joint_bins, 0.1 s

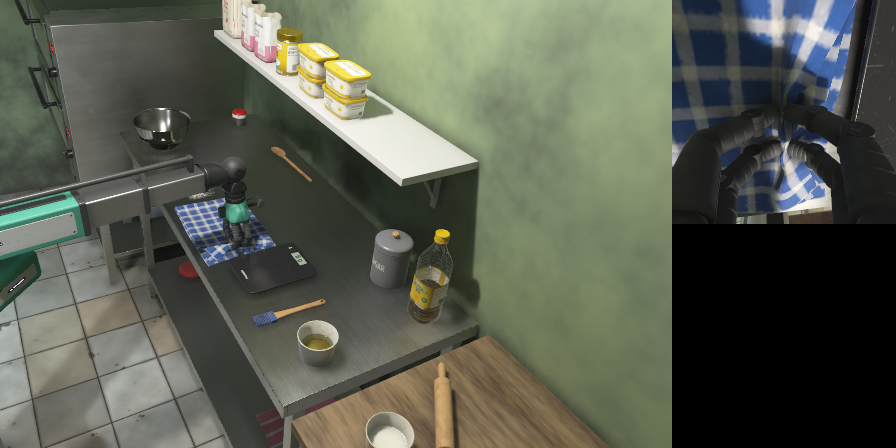R joints -52 133 142 -6 -91 97, 528 581 15, 7 -7 -99, 70 -70 10, 0, tips 19 -9 143, 18 6 142, -18 8 143, -18 -9 143. Torso joints 829. Camera 1059 -688 1039, -15 81 -56, 97 24 9

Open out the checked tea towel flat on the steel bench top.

123 129 129 114 124 132 0 128 129 128 128 128 128 128 127 127 128 128 128 128
